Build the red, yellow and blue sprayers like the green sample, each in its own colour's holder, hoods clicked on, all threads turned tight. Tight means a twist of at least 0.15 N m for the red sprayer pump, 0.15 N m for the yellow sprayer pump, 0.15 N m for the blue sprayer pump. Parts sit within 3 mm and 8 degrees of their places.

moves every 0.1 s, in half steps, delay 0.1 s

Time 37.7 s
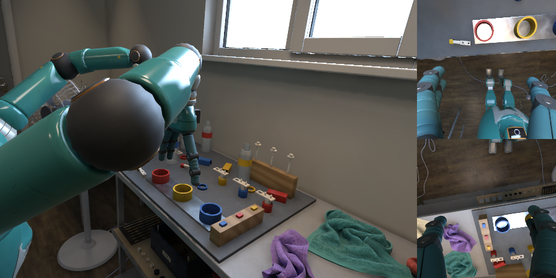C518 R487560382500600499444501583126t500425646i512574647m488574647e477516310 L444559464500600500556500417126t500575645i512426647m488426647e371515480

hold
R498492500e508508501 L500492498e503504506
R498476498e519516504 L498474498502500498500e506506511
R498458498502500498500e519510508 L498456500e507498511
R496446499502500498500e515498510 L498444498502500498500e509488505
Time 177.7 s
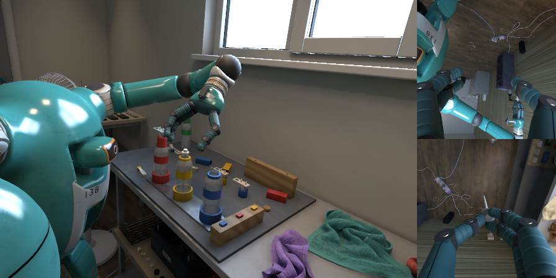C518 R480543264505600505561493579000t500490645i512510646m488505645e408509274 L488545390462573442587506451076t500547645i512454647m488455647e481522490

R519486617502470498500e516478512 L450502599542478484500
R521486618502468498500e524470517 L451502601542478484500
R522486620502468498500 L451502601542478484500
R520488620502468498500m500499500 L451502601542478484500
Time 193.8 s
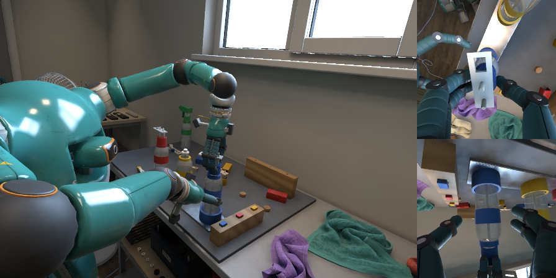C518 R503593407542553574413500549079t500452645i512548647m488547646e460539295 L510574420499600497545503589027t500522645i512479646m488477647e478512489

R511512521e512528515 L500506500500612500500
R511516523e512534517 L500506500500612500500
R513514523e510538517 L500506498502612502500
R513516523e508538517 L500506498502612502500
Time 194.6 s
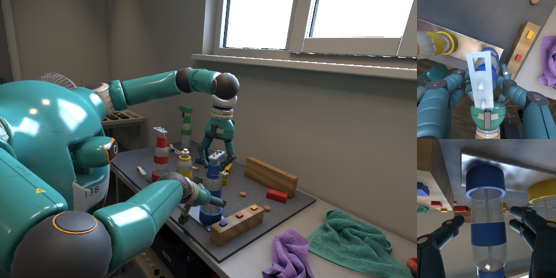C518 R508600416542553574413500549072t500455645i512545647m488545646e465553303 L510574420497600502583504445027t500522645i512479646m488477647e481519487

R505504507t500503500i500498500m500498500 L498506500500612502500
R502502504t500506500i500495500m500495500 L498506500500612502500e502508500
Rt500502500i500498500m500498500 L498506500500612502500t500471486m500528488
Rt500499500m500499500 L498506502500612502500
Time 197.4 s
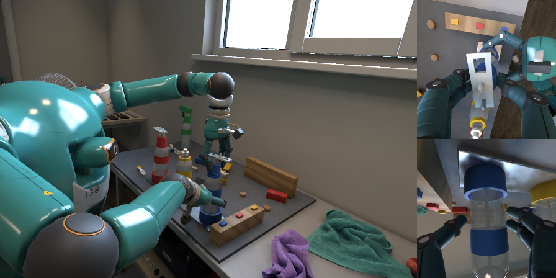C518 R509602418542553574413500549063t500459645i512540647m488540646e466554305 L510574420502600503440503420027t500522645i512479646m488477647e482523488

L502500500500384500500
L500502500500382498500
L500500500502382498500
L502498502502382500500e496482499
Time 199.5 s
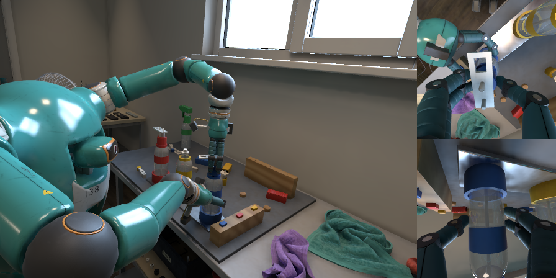C518 R509602418542553574413500549053t500465645i512535647m488536647e466554305 L510574420500600497504503600027t500522645i512479646m488477647e477510490

Rt500507499i500494499m500493499 L500502500502510502500t500468484i500525490m500531486
Rt500510498i500491498m500491499 L500504500502550502500t500467483i500527489m500532485
L502504500500594500500t500466482m500533484e506512499
Rt500510498i500491498m500491499 L502504500500614500500
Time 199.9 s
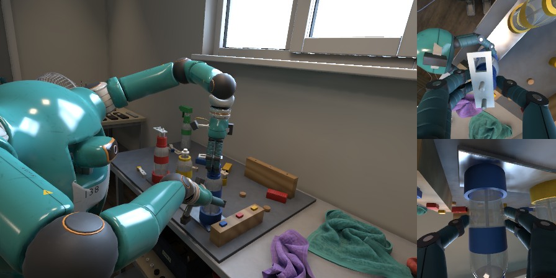C518 R509602418542553574413500549051t500466645i512534647m488535647e466554305 L510574420499600497529503596026t500522645i512479646m488478647e477511489

L500502500500618502500
L500502500500618502500
L502504500500618500500
L500504498500618500500
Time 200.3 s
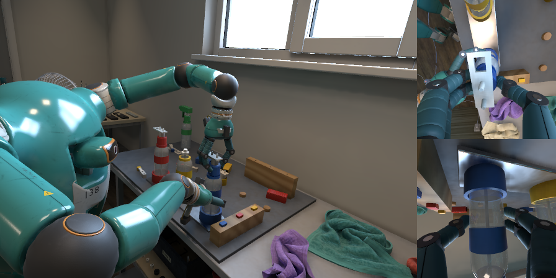C518 R509602418542553574413500549050t500467645i512534646m488534647e466555305 L510575420497600498592504539026t500522645i512479646m488478647e479515489

L500504498502618502500
L500504498502618502500e505510491
L500504498500618502500
L498504500500618502500
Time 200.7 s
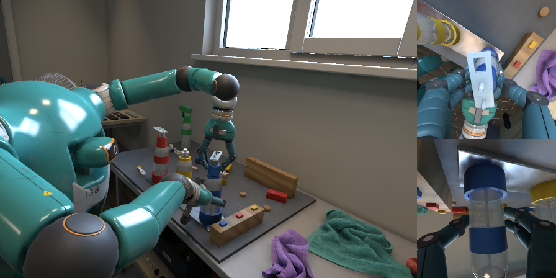C518 R509602418542553574413500549050t500467645i512534646m488534647e466555305 L510575420497600502588503453026t500522645i512479646m488478647e481518487

L498504500500616502500
L498504500500618502500
L498504500500618502500
L498502500500616502500
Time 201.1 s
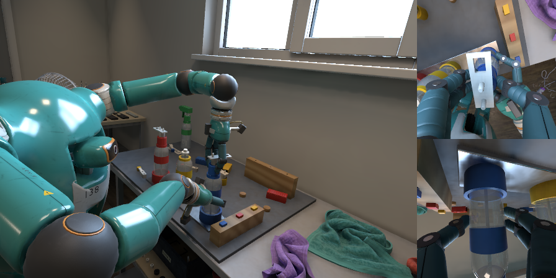C518 R509602418542553574413501549050t500467645i512534646m488535647e466555305 L510575420499600503519503402026t500522645i512479646m488478647e482521487

L498504502500618502500e501506506
L498504502500618500500
L498502502500616500500
L498502502500616502500
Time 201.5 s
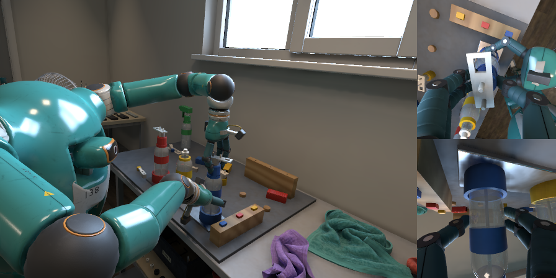C518 R509602418542553574413500549050t500467645i512534646m488535647e466555305 L510575420502600502436503423026t500522645i512479646m488478647e482523488

L498504502500616502500
L500504502500618502500
L500502502502616502500
L500502502502616502500e499508506
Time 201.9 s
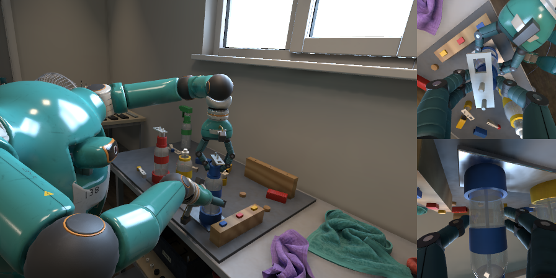C518 R509602418542553574413500549050t500467645i512534646m488534647e466555305 L510575420503600500400503501026t500522645i512479646m488478647e482526489

L500502502500616502500
L500502502500616502500
L500502502500608502500
L500502500500568500500
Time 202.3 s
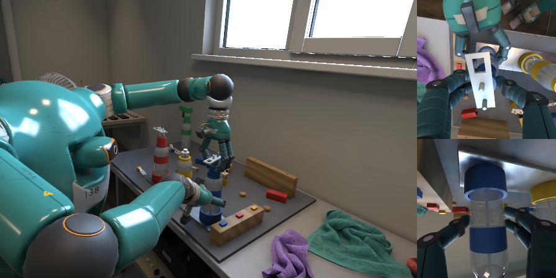C518 R509602418542553574413500550050t500467645i512534646m488535647e466555305 L510575420502600498436503577026t500522645i512479646m488478646e482528490

L500502500500526500500
hold
hold
Rt500506499i500493499m500492498 L500500500
R500498502t500502500i500498500m500497500 L500498500500500500500
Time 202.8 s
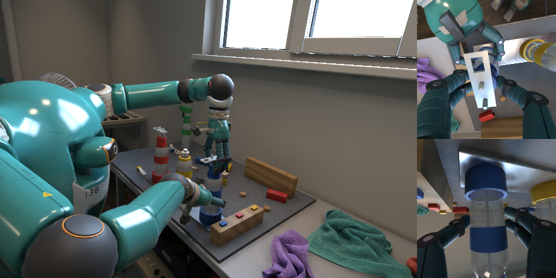C518 R509602418543553573413500550050t500467645i512534646m488536647e466555305 L510575420501600497452503588026t500522645i512479646m488479646e482529491

R498496496t500499500i500501500m500501500
R493490489t500498500i500502500m500502500 L500498500500494500500
R487482477t500497500i500503500m500503500 L500500498502454500500
R482478468t500496500i500505500m500504500 L500500498502410500500
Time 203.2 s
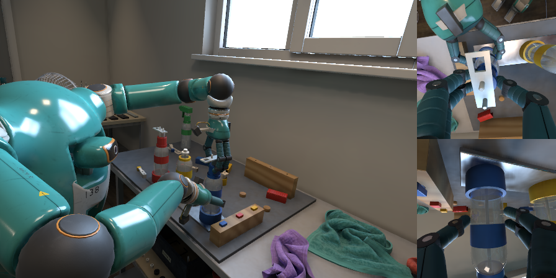C518 R508600416542553574413500549054t500465645i512535646m488537647e465554304 L510575420501600497446503584026t500522645i512479646m488478646e482529491

R479474462t500489500i500510500m500509499e477466465 L498500498500390500500e498484496
R479476464t500490500e478464467 L498500498500388498500
R485482474m500505499 L500500498500388498500
R490492483t500496501 L500500498500388500500
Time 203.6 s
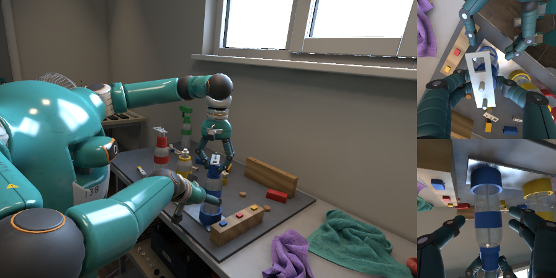C518 R504595409542553574413500549072t500456645i512544647m488545647e460548296 L509575420503600500402503519026t500522645i512479646m488478646e482526490

R497494492 L500500498500386500500
L500500498500386498500
R500500500 L502500498500388498500
L502500498500388500500e499484492
